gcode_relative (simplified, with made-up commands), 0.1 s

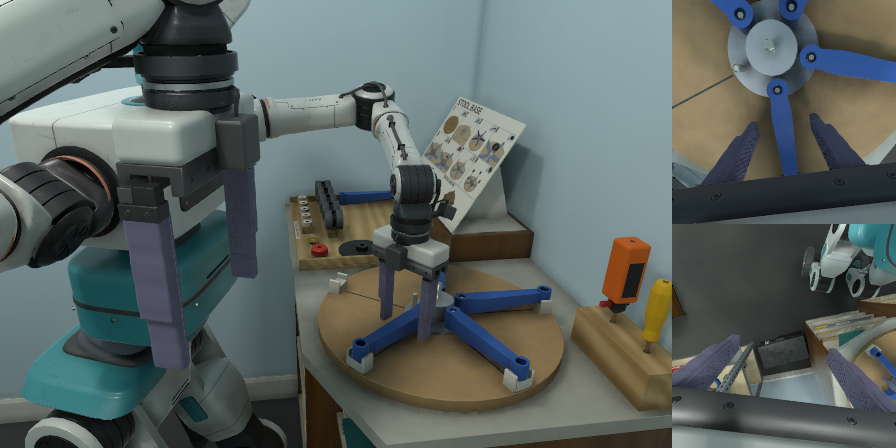R 300 -330 1122, 0 0 -100, 0 100 0, 128. L 438 104 838, 0 -1 -100, 83 -55 0, 75. Base. Camera 481 -667 1350, -20 90 -39, 98 22 0

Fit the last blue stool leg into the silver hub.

T2 G91 G1 X-0.9 Y2.5 Z10.5 A0.0 B0.1 C0.2 S74.9
